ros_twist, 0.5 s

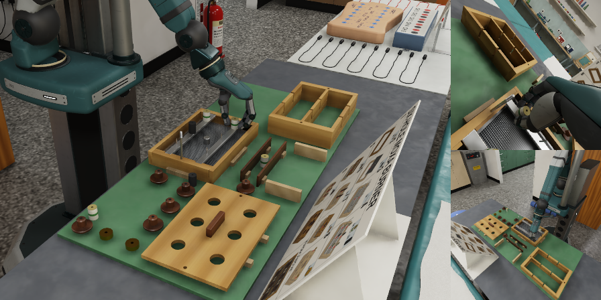R -35 523 63, 4 -1 -100, -20 98 -2, 20, tips 15 29 125, 24 63 126, 6 65 126. Base. Camera 960 985 664, -76 -37 -53, -46 89 3

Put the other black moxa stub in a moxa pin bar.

twist: {linear: {x: 0.004, y: -0.001, z: 0.051}, angular: {x: 0.00, y: 0.00, z: 0.00}}
gripper: {position: 0.025}
thumb: {thumb_x: 0.000, thumb_y: 0.006, thumb_z: 0.000}
index: {index_x: -0.002, index_y: -0.005, index_z: 0.002}
middle: {middle_x: 0.000, middle_y: -0.005, middle_z: 0.000}
cmd_vel: {linear: {x: 0.000, y: 0.000}, angular: {z: 0.000}}
